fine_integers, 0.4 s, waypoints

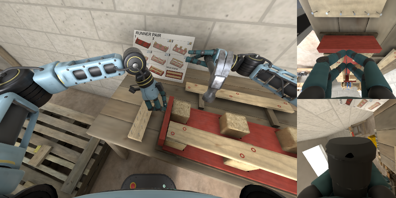R 589 -198 266, 37 93 0, -30 12 -95, 0, tips 19 21 128, 19 30 141, -19 14 140, -19 -12 140. L 396 -51 138, -13 -42 -90, 95 -30 0, 0, tips 19 6 131, 19 -8 131, -19 -8 131, -19 8 131. Base. Head 0 50. Camera 131 -2 513, 63 0 -77, 0 -100 0
58899,-19801,26593,-14739,5428,-454,0,1858,2115,12815,1857,3007,14126,-1857,1408,14045,-1857,-1169,14009,39633,-5117,13835,22765,16628,-5312,0,1878,613,13087,1857,-769,13106,-1857,-792,13118,-1857,834,13093,0,0,0,16,8801

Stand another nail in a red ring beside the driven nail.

58853,-19770,26683,-14768,5752,-158,0,1858,5429,9307,1857,-2725,12176,-1857,98,13716,-1857,-1210,13999,33257,-11981,13013,22887,16708,-5085,0,1878,555,13110,1857,-595,13033,-1857,-596,13035,-1857,642,13012,15,-2,-2,4,8805
